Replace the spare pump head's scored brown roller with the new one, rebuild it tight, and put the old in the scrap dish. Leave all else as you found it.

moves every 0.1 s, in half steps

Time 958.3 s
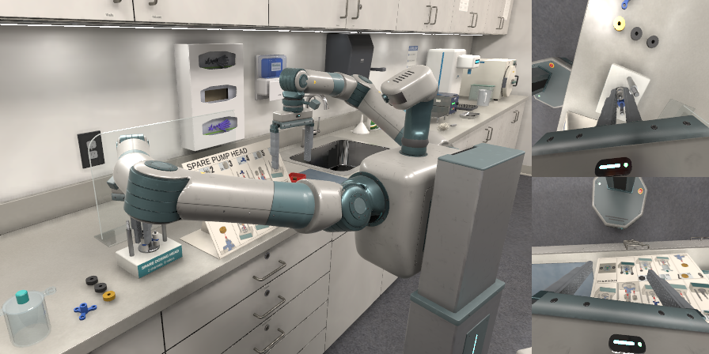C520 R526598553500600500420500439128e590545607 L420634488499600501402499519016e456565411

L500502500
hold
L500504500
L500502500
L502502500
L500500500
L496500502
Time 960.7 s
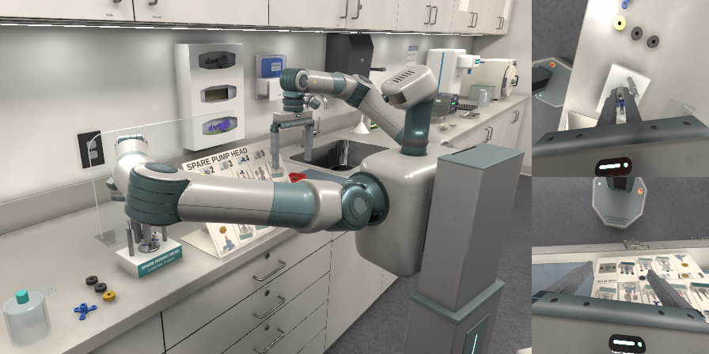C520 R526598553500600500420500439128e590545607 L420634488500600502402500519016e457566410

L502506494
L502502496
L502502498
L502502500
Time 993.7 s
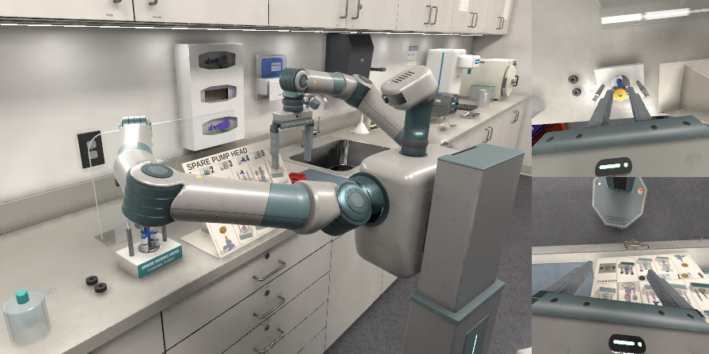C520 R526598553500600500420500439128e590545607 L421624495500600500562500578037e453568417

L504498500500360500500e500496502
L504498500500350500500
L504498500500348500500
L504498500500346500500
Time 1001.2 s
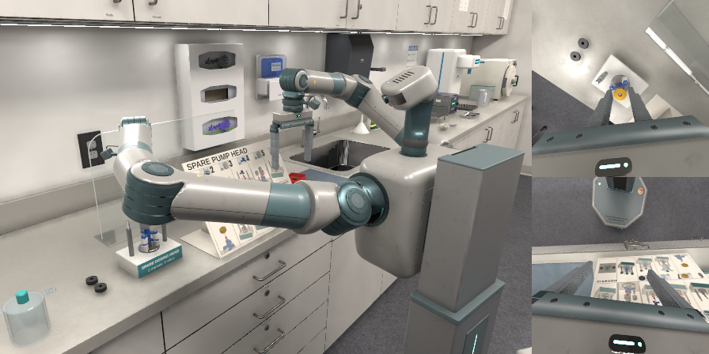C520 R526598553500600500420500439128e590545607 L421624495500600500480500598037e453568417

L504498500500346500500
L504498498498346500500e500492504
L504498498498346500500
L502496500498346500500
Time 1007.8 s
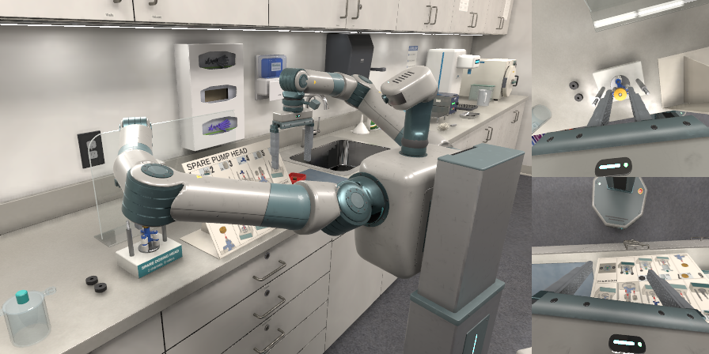C520 R526598553500600500420500439128e590545607 L421624495500600500572500570037e453568416

L502498500500472500500
L502498500500426500500
L502496500500384500500
L504496500500360500500e500492504
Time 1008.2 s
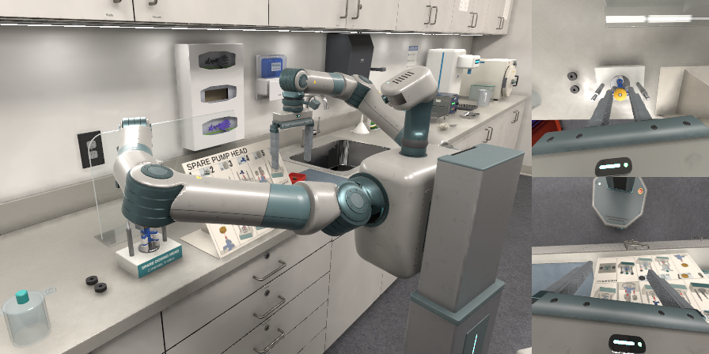C520 R526598553500600500420500439128e590545607 L421624495500600500549500587037e453568416

L504496500500350500500
L504496500500348500500
L504498498498346500500e500494504
L504498498498346500500
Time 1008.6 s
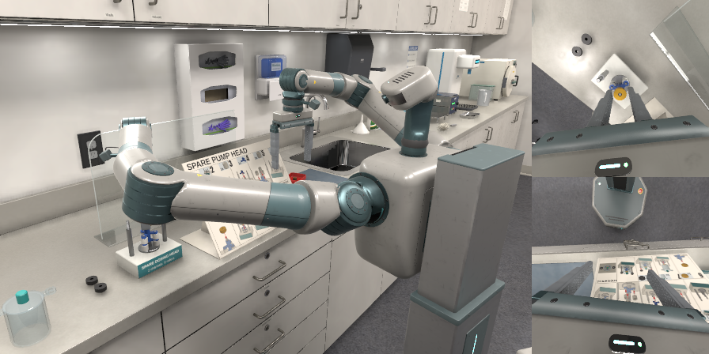C520 R526598553500600500420500439128e590545607 L421624495500600500480500598037e453567416

L504498498498346500500
L502496500500346500500
L502496500500346500500e500492504
L502496500500346502500
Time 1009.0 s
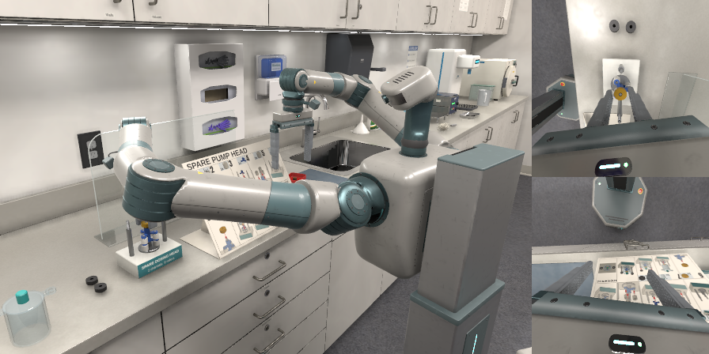C520 R526598553500600500420500439128e590545607 L421624495500600500409500542037e454566416

L504498500500346500500
L504498500498348500500
L504496500500348500500e500492506
L502496498500346500500
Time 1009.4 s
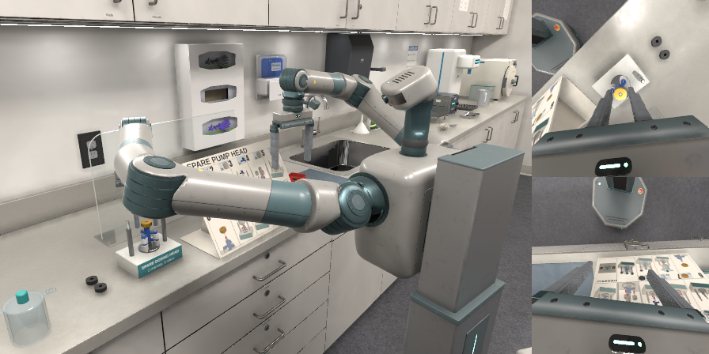C520 R526598553500600500420500439128e590545607 L421624495500600500408500461037e454564417

L504498498500346500500
L502498498500346500500
L504498500500346500500e500488506
L504496502500346500500
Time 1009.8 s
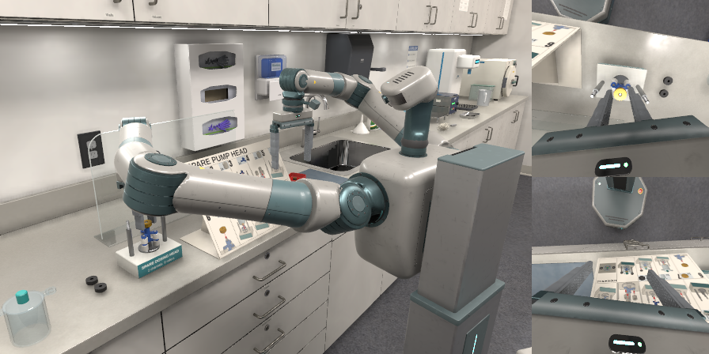C520 R526598553500600500420500439128e590545607 L421624494500600500457500410037e455563416

L504498500500346500500
L502496500500346500500e502488506
L502496498500346500500
L502496500500346500500
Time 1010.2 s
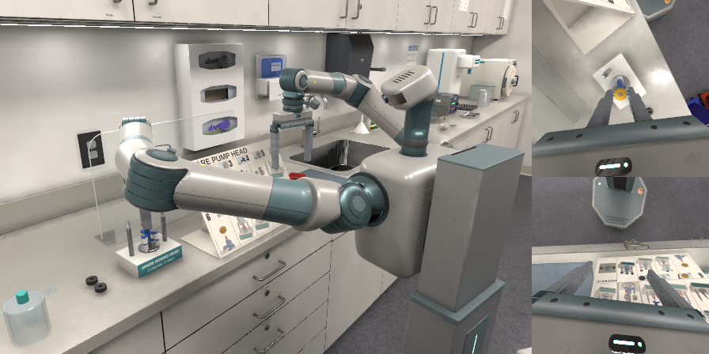C520 R526598553500600500420500439128e590545607 L421624495500600500548500412037e455561417

L504498500500346500500e502486506
L504498500500348500500
L504498498500376500500
L502496498500420500500
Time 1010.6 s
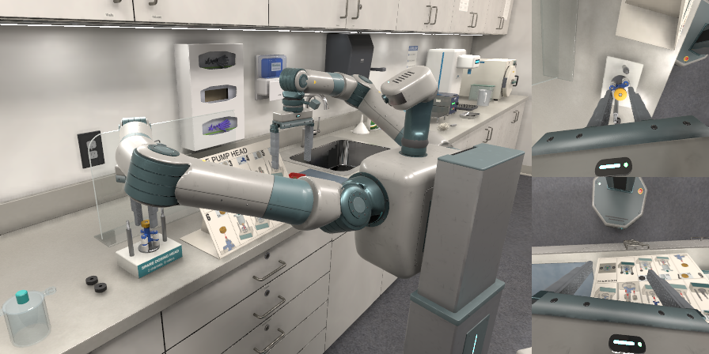C520 R526598553500600500420500439128e590545607 L421624495500600500596500473037e456559417

L502496500
L502496500500486502485
L504498500
hold
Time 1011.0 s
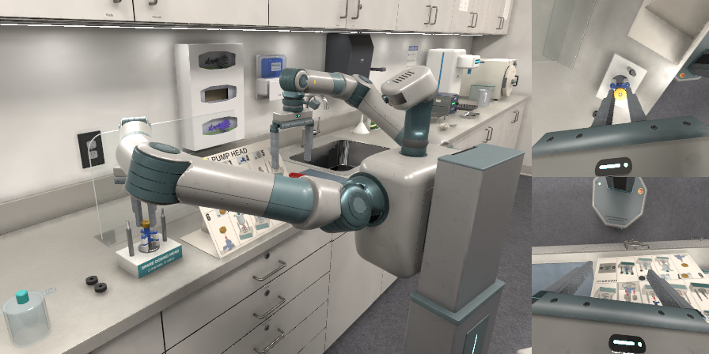C520 R526598553500600500420500439128e590545607 L421624495500600500600500490026e456558417

L504498500500500500493
L504498500500502500500
L504498500500530500500
L504498500500574500500e494512504
L504498500500616500500
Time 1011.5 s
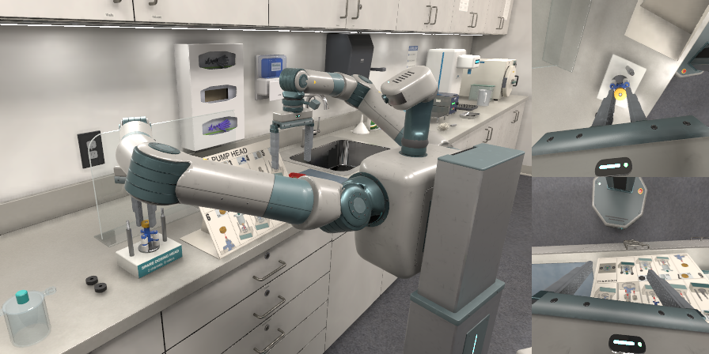C520 R526598553500600500420500439128e590545607 L421624495500600500597500478026e456559417

L504498500500640500500
L504498500500650500500
L504498500500652500500e492516504
L504498500500654500500
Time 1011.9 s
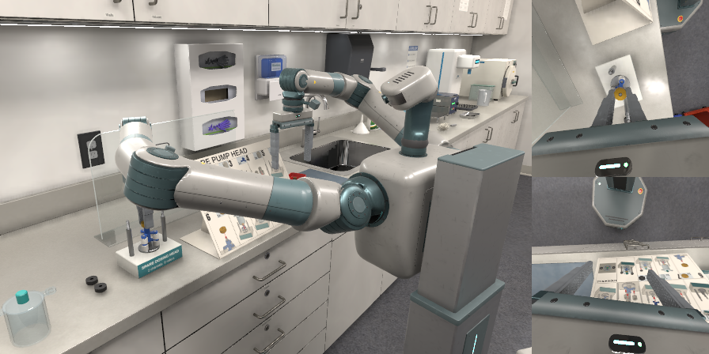C520 R526598553500600500420500439128e590545607 L421624494500600500554500416026e455561417

L504498500500654500500
L504498500500654500500
L504498500500654500500
L504498500500654500500e494514504
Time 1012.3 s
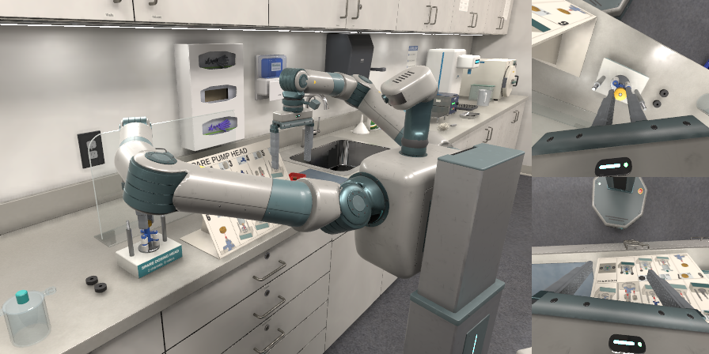C520 R526598553500600500420500439128e590545607 L421624494500600500474500403026e455563416

L504498500500654500500
L504498500500654500500
L504498500500654500500
L504498500500654498500
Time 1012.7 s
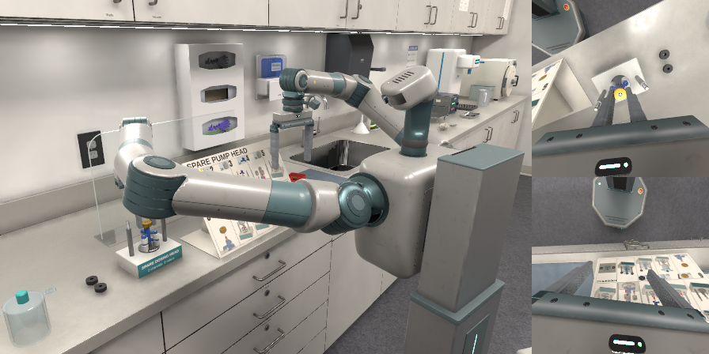C520 R526598553500600500420500439128e590545607 L421624494500600500416500445026e454565416

L504498500500654498500e494512504
L504498500500654498500
L504498500500654500500
L504498500500654500500
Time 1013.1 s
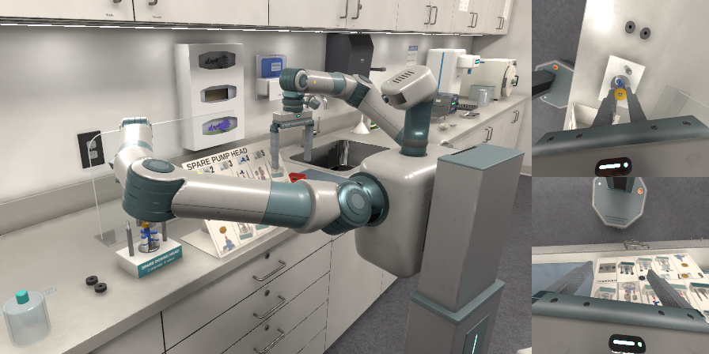C520 R526598553500600500420500439128e590545607 L421624494500600500406500535026e454566416

L504498500500654498500
L504498500500654498500e496510504
L504498500500654498500
L504498500500654498500
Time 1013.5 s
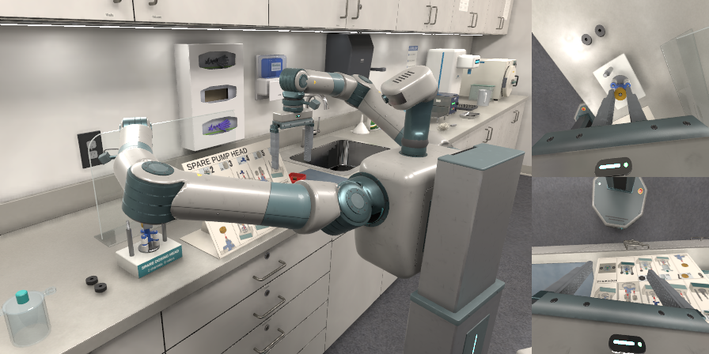C520 R526598553500600500420500439128e590545607 L421624494500600500453500588026e453568416

L504498500500654500500
L504498500500654500500
L504498500500652500500e496508504
L504498500500624500500
